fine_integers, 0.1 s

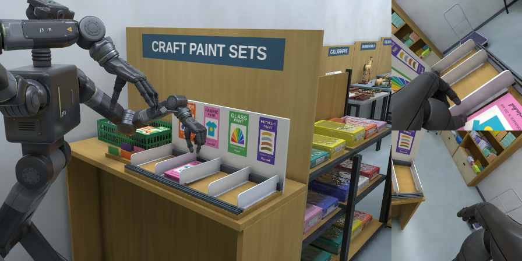R 384 -328 404, 0 0 -100, 100 0 0, 96, tips 15 -12 123, 21 106 124, 4 106 125, -13 107 122, -28 104 102. L 535 146 132, 7 -14 -99, -76 63 -15, 8, tips 15 -30 125, 15 -63 125, 6 -44 74, -10 -40 66, -21 -39 60. Base. Camera 596 -1321 613, -4 96 -26, 100 4 2
38352,-32753,40406,-22213,-22208,-13,9600,1495,-1204,12306,2111,10565,12424,395,10633,12532,-1254,10669,12163,-2815,10436,10223,53482,14554,13245,-13213,28329,-2497,791,1480,-3036,12459,1529,-6275,12537,642,-4379,7447,-976,-4023,6593,-2122,-3938,5951,0,0,0

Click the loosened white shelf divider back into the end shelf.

38360,-32772,40390,-22197,-22197,-26,9600,1492,-1200,12307,2112,10562,12425,393,10631,12533,-1256,10666,12164,-2816,10434,10224,56573,11855,12037,-13259,28396,-2218,805,1476,-3036,12459,1512,-6284,12538,664,-4364,7446,-963,-4036,6657,-2101,-3937,6015,13,-13,0
